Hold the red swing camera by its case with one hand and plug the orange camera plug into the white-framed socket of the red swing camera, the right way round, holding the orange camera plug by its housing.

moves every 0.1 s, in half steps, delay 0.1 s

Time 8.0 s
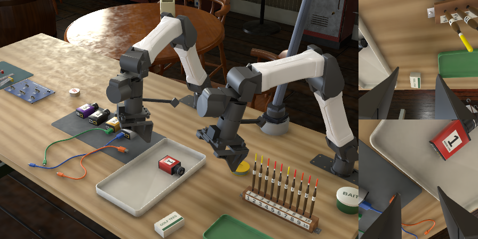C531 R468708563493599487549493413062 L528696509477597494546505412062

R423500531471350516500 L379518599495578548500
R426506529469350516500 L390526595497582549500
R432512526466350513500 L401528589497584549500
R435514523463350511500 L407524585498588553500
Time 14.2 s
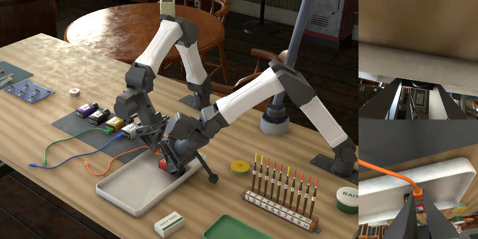C531 R478724560541586469559501581015 L491728543450572548435505425044

hold
hold
hold
hold
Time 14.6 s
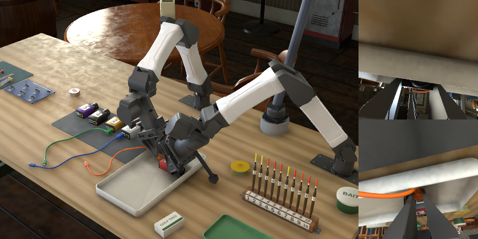C531 R479726558541586468559502581015 L491728543450572548435505425044

hold
R497500494507504513500
R498496492512504522500
R496494491515504526500
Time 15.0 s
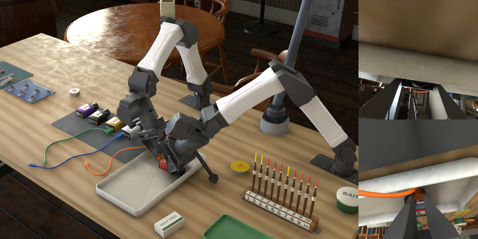C531 R479726558540586468559503581015 L491728543450572548435505425044

R491492494513504524500
R489492496
hold
hold
